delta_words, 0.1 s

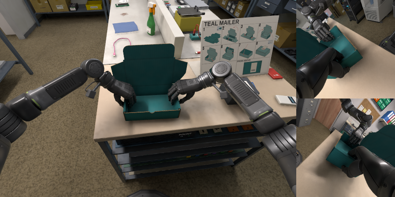R 128 508 416, -32 95 -2, -95 -32 -6, 10, tips 16 38 122, 21 62 125, 4 63 125, -12 65 120, -27 64 109. L -100 518 404, 0 100 0, -100 0 5, 4, tips 15 -39 123, 19 -57 125, 4 -57 125, -12 -57 120, -27 -57 109. Base. Head 0 48. Camera 542, 0 76 66, 100 0 0

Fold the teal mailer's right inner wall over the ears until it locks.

R left 1 up 2 cw 1 tipleft 5 close 9t502519492i499488495m500496499r499500500l501496499 L down 4 near 1 tipaway 0 close 4t502476489i500518493m500506497r500500500l500500500 B500500500
